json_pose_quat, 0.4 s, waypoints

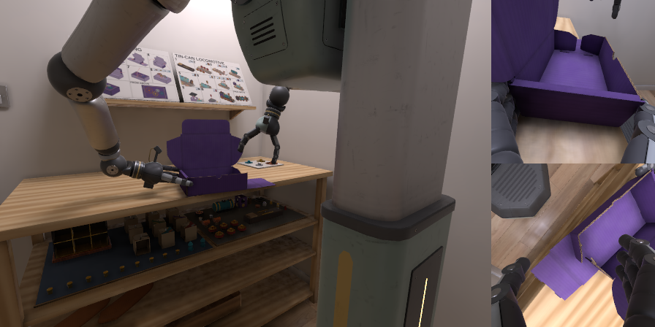R 425 -154 935, 6 38 -92, 68 66 31, 116, tips 0 -68 144, 23 66 146, 0 66 147, -23 67 147. L 544 89 843, -16 -94 -30, -99 15 6, 126, tips 0 86 138, 23 -80 143, 0 -78 144, -23 -78 144. Base. Camera -278 398 1059, 80 -57 -18, -58 -82 1
{"right": {"position": [0.425, -0.154, 0.935], "rotation": [0.042, -0.365, -0.911, -0.189], "gripper": 0.116, "thumb": [0.000, -0.068, 0.144], "index": [0.023, 0.066, 0.146], "middle": [0.000, 0.066, 0.147], "ring": [-0.023, 0.067, 0.147]}, "left": {"position": [0.544, 0.089, 0.843], "rotation": [0.465, 0.537, -0.600, 0.368], "gripper": 0.126, "thumb": [0.000, 0.086, 0.138], "index": [0.023, -0.080, 0.143], "middle": [0.000, -0.078, 0.144], "ring": [-0.023, -0.078, 0.144]}, "base": [0.000, 0.000, 0.000]}

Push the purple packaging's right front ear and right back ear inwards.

{"right": {"position": [0.440, -0.222, 0.900], "rotation": [0.007, -0.153, -0.987, -0.037], "index": [0.023, 0.066, 0.147], "ring": [-0.023, 0.066, 0.147]}, "left": {"position": [0.544, 0.090, 0.843], "rotation": [0.466, 0.537, -0.600, 0.368], "thumb": [0.000, 0.059, 0.148], "index": [0.023, -0.067, 0.147], "middle": [0.000, -0.061, 0.150], "ring": [-0.023, -0.060, 0.150]}}
